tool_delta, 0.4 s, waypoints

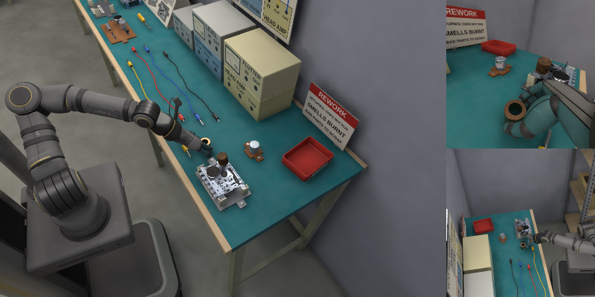R -62 738 574, 38 81 43, 68 7 -73, 33, tips 13 15 105, 18 61 105, 3 60 105. Base. Camera 757, 0 80 60, 100 0 0

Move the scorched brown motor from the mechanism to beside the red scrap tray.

R541503435497499498522t500490500i500512500m500513500
